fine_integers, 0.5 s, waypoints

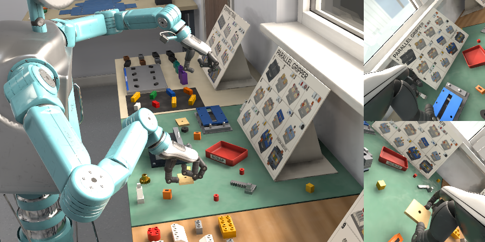R 439 -223 53, 1 0 -100, 100 -4 2, 22, tips 16 21 107, 17 71 108, 7 45 62. L 575 235 192, 0 0 -100, -94 33 0, 30, tips 16 -16 107, 16 -78 108, 6 -44 74. Base. Camera 296 -1359 773, 11 90 -42, 99 -15 -6
43928,-22285,5261,22553,21671,117,2163,1640,2138,10681,1672,7133,10778,668,4468,6235,57463,23507,19232,-18115,25653,56,2973,1580,-1596,10687,1613,-7770,10757,591,-4367,7403,0,0,0

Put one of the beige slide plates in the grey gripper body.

43762,-14707,8237,15459,27244,290,621,1629,2641,10543,1702,6577,10609,670,4470,6225,57454,23505,19238,-18114,25655,52,2979,1617,-1563,10735,1570,-7827,10727,591,-4290,7407,3,1,0
